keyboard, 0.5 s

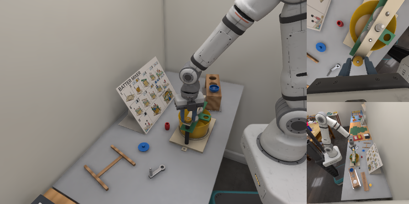R 113 569 629, 0 100 0, 99 0 12, 38. Base. Camera 741, -4 60 80, 100 7 0

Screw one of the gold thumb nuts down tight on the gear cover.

> f1 q61
